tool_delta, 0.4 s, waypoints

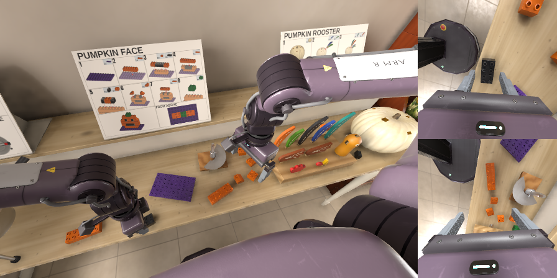R 118 428 266, 0 100 0, -56 0 83, 110. L -215 567 138, 0 100 0, -51 0 86, 56. Base. Camera 608, 0 76 65, 100 0 0

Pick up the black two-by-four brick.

R500500500 L501501524500500500500 B500500500
